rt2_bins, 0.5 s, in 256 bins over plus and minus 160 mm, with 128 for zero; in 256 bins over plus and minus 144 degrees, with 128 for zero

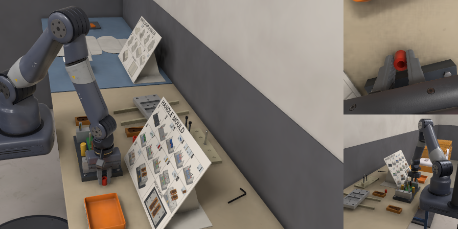R 327 -254 21, 0 0 -100, -100 0 0, 20. Base. Camera 159 -1294 899, 32 81 -49, 94 -32 7

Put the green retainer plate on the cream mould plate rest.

0 128 128 130 128 128 128 181 128 128 128
